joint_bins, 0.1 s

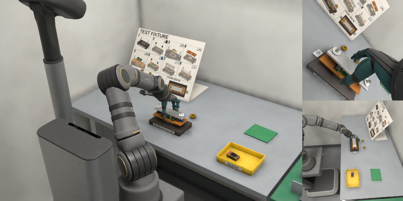R joints -70 35 -49 104 14 21 22, 517 210 69, 0 -2 -100, 100 -1 0, 66, tips 13 0 105, 20 79 105, 6 79 105. Torso joints 463. Base. Camera -611 -636 952, 66 56 -50, 62 -78 -5

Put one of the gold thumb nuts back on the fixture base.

146 128 145 116 132 130 109 158 128 132 128 128 124 128 128 124 128 128 128 128 128
